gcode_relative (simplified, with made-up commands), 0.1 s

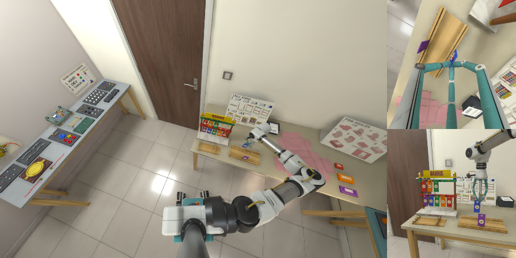R 524 -514 147, 8 -3 -100, 94 -34 8, 1, tips 0 -8 199, 4 4 199, -5 4 199. Base. Camera 46 -15 1197, 53 -1 -85, -3 -100 -1

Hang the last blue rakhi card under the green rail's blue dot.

G91 G1 X5.6 Y18.2 Z11.3 A-0.5 B-1.2 C0.5 S0.0
